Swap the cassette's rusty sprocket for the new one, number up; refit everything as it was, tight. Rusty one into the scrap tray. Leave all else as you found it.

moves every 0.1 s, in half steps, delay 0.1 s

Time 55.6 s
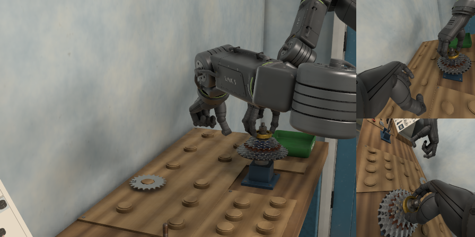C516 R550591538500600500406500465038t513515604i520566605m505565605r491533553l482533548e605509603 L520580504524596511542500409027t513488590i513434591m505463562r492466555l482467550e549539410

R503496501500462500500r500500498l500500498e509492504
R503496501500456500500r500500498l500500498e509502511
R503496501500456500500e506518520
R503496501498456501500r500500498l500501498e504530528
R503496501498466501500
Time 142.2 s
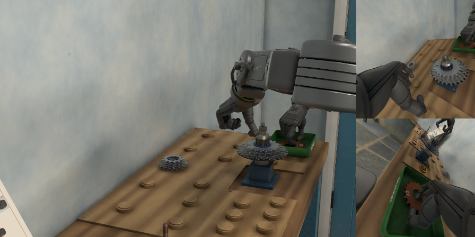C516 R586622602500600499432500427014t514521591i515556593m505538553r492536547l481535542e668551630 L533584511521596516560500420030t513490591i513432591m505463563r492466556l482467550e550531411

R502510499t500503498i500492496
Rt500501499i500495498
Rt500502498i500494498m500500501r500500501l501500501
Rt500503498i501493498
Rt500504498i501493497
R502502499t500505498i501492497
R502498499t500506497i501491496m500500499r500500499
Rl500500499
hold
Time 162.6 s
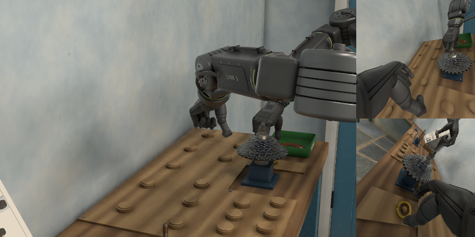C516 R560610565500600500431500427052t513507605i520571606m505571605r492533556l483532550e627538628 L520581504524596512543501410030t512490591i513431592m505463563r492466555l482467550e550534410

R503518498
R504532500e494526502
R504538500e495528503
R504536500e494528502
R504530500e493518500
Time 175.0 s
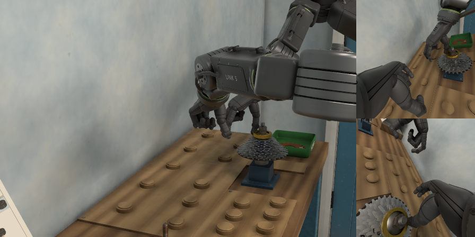C516 R538592540500600500402500479058t505507604i520578605m505578605r492534555l482533550e599517603 L520581504524596512543501410030t512490591i513431592m505463563r492466555l482467550e550534410

R533498474t509490499
R522498464t512494500
R508498460t513499501e477494472
R493498459t513503502e474494467
R479498466t510506502
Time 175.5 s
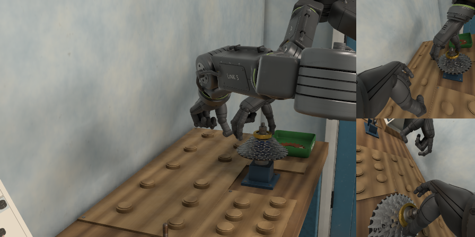C516 R544592535500600500402500478075t512490603i520578605m505578605r492534555l482533550e597516600 L520581504524596512543501409030t512490591i513431592m505463563r492466555l482467550e550534410

R469500477t505509502
R465500494t500510501
R468498509t498508501
R475498523t496506500
R483498532t494503500
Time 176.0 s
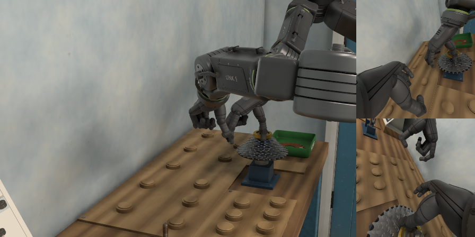C516 R538592531500600500402500479065t521500604i520578605m505578605r492534555l482533550e594517597 L520581504524596512543501410030t512490591i513431592m505463563r492466555l482467550e550534410

R493500538t493501500
R505500542t491497500
R519500538t489494500e523498525
R533502529t487490499e524494523
R543502515t490486499
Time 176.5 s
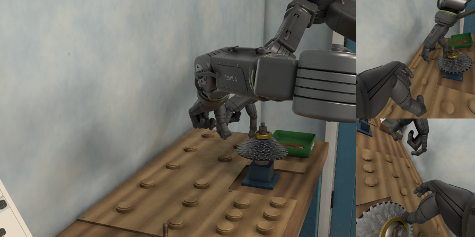C516 R535592538500600500402500479054t517512605i520578605m505578605r492534555l482533550e597517602 L519581504524596512543501410030t512490591i513431592m505463563r492466555l482467550e550534410

R546502502t496483499
R541500486t502484499
R531498473t506488499
R518498465t509493500
R507498462t511498501
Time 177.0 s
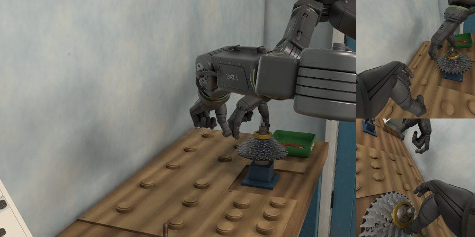C516 R543592539500600500402500478072t502494603i520578605m505578605r492534555l482533550e600516604 L520581504524596512543501409030t512490591i513431592m505463563r492466555l482467550e550534410

R495498463t512504502
R481498467t511508502
R472500478t507511502
R464500492t502512501
R466500510t498510501e493502493
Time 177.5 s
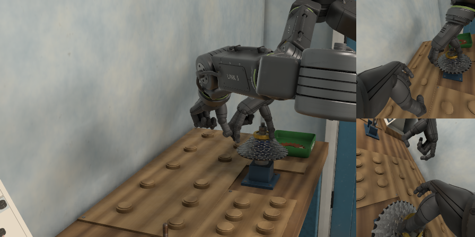C516 R541592531500600500402500479073t519493603i520578605m505578605r492534555l482533550e595517598 L520581504524596512543501410030t512490591i513431592m505463563r492466555l482467550e550534410

R471498521t495508500
R483498532
R493500538
R507500541t491499501
R519500538t488495501
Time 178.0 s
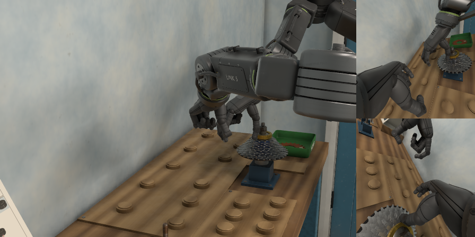C516 R535592535500600500402500479058t522508604i520578605m505578605r492534555l482533550e595517599 L520581504524596512543501410030t512490591i513431592m505463563r492466555l482467550e550534410

R533502529t487491500
R541502516t490486499
R543502501t496484498
R539500487t502485499
R532500475t506488499e495490489
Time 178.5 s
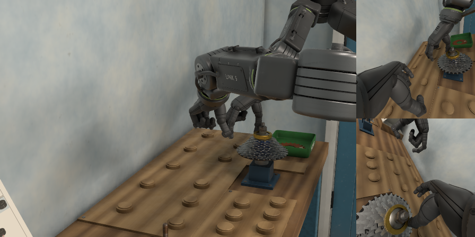C516 R540592540500600500402500479061t503505604i520578605m505578605r492534555l482533550e600517604 L520581504524596512543501409030t512490591i513431592m505463563r492466555l482467550e550534410

R522498464t510492500e485492481
R509498461t512497501e478496473
R494498461t513502502e475500471
R480498468t511506502
R469500477t507510502
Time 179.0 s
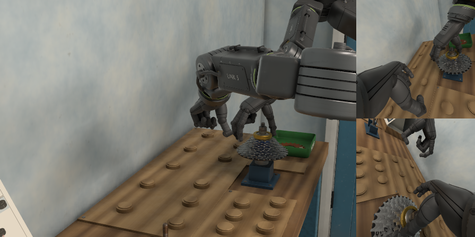C516 R544592534500600500402500478077t511489602i520578605m505578605r492534555l482533550e597516601 L520581504524596512543501410030t512490591i513431592m505463563r492466555l482467550e550534410

R465500494t502511501
R465500508t498511501
R473498522t496509501
R480498532t494507501
R494500539
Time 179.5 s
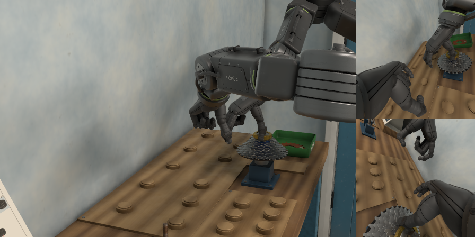C516 R536592532500600500402500479065t522501604i520578605m505578605r492534555l482533550e594517598 L520581504524596512543501410030t512490591i513431592m505463563r492466555l482467550e550534410

R505500542t491499500
R521500537t489496499e523496525
R532502527t488491499
R540502515t491487499
R543500501t496484499
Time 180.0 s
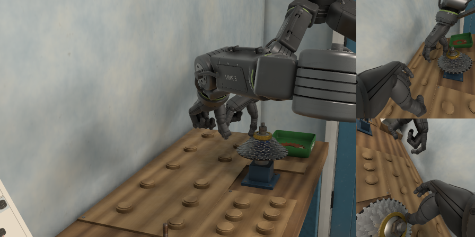C516 R537592540500600500402500479054t508511604i520578605m505578605r492534555l482533550e599517604 L519581504524596512543501410030t512490591i513431592m505463563r492466555l482467550e550533410

R541500486t502484499
R534500476t506487499
R523498476t510492500
Rt512497501
Rt512501501
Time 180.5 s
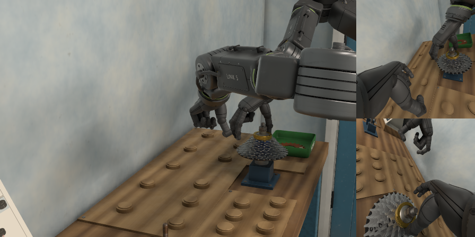C516 R544593538500600500402500478073t504493602i520578605m505578605r492534555l482533550e599517604 L520581504524596512543501409030t512490591i513431592m505463563r492466555l482467550e550534410

Rt510504501
Rt508506501
Rt508508502
Rt507509502
R501500494t507510501
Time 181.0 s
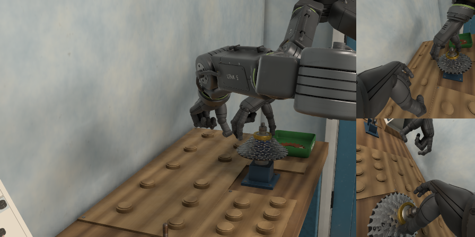C516 R544592537500600500402500478073t512492603i520578605m505578605r492534555l482533550e599517603 L520581504524596512543501410030t512490591i513431592m505463563r492466555l482467550e550534410

Rt507512501
R498500485t507513501
R494500473t507513501
R487500465
R476498463t508514501e475498468
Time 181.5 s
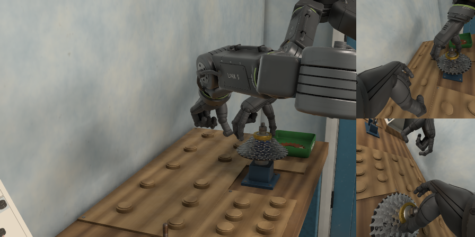C516 R545593536500600500402500478072t511494603i520578605m505578605r492534555l482533550e598517602 L520581505524596512543501409030t512490591i513431592m505463563r492466555l482467550e550534410

R466498472t508516501e479498471
R460498485t500515501
R467498504
R473498517t496508501
R478496528
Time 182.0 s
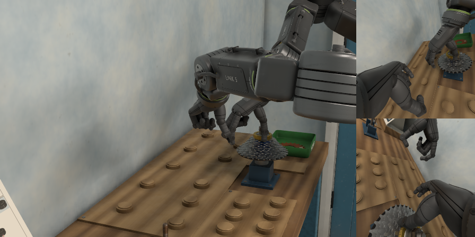C516 R538593531501600500402501479068t522497604i520578605m505578605r492534555l482533550e594517597 L519581504524596512543501410030t512490591i513431592m505463563r492466555l482467550e550534410

R483500532t491509501
R496500535t491502500
R511500536t491500500
R523500535t488498500
R530500533t484493500
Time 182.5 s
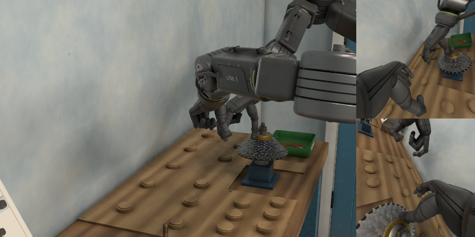C516 R536592536500600500402500479055t526510605i520578605m505578605r492534555l482533550e596518601 L520581503524596512543501410030t512490591i513431592m505463563r492466555l482467550e550534410

R537502524t481487500e519494519
R541504509t478480498e511496510
R542504492t479471497e502496499
R541504483t479463497e497498495
R552504488t484456497e503498501
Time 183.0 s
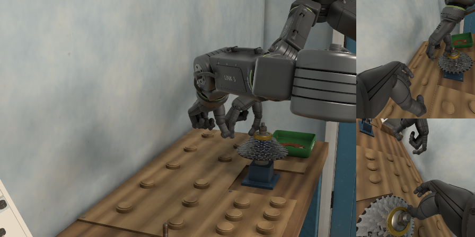C516 R540592539500600500402500480036t513530602i520578605m505578605r492534555l482533550e599517604 L519581504524596512543501410030t512490591i513431592m505463563r492466555l482467550e550533410

R563502498t494455495e512498511
R556502502500488500500t508462496e519502519
R527498502500474500500t515497502e519502519
R506500501500472500500t515512506e513502513
Rt511515506
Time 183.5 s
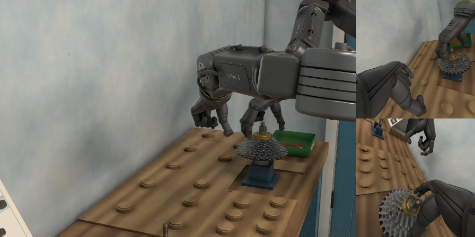C516 R550592538500600500404500473081t501484599i520578605m505578605r492534555l482533550e603516606 L520581504524596512542501409030t512490591i513431592m505463563r492466555l482467550e550534410

Rt506510503
hold
Rt501502500
Ri500498500m500499500
Rt500506500i500493500m500493500
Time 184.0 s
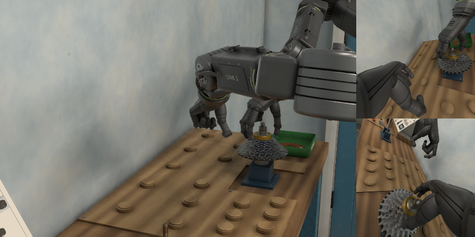C516 R550592538500600500406500465066t513500605i520578605m505578605r492534555l482533550e603516607 L520581504524596512543501410030t512490591i513431592m505463563r492466555l482467550e550534410

Rt500511500i500488500m500488500
Rt500511500i500488500m500488500
Rt500511500i500488500m500488500
Rt500510500i500489500m500488500
Rt500501500i499498500m500498500
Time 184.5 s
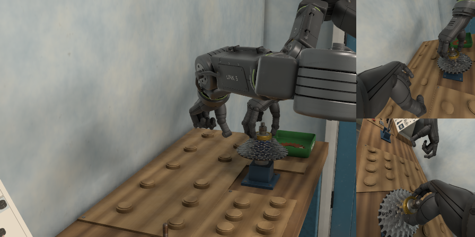C516 R550592538500600500406500465040t513511605i521564606m505564606r492534555l482533550e603516607 L520581504524596512543501410030t512490591i513431592m505463563r492466555l482467550e550534410

Rt501517497i498492498m500492497r500500499l500500499
Rt502533491i498485496m500486494r500500497l501500498
Rt503539486i498481494m500482492
Ri498481494r500500498l501501498
Rt503540485i497477494m499478492r500500498l501500498
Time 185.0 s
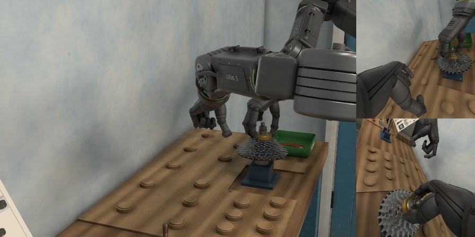C516 R550592538500600500406500465036t514514605i520562605m505563605r492534552l483533547e603516607 L520581504524596512543501410030t512490591i513431592m505463563r492466555l482467550e550534410

Rr500500498l500500498
Ri497477493r500500498l500500498
hold
Rt503540484i498478493r500500498l500501498
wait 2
Rr500501498l500501499
R503500501500506500500
R503500501500518500500
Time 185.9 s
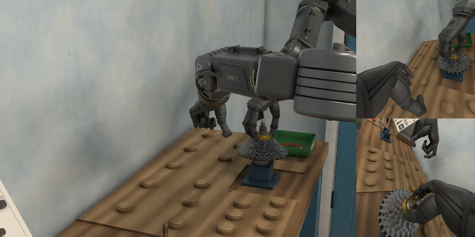C516 R550592538500600500406500466036t513513605i521562606m504562606r492535548l482534543e603516607 L520581504524596512543501410030t512490591i513431592m505463563r492466555l482467550e550534410

R504500502500532500500
R504500502500540500500
R504500502500542500500r499501499
R502500503500542500500e478494473
R503500505500544500500t511539485m500477491
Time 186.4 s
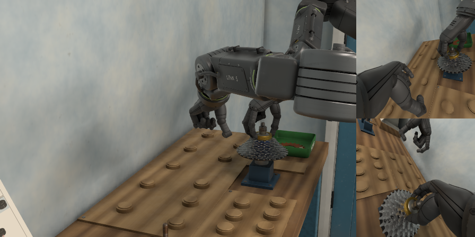C516 R550592537500600500401500489035t506514604i522560605m505564606r491535547l482535543e600517605 L520581504524596512543501410030t512490591i513431592m505463563r492466555l482467550e550534410

R503500505500544500500
R503500505500542500500t514538486i496481494
R503500505500532500500
R505500504502524499500t516537486m497478491
R506500506502518499500t517536487i495483494e491492482
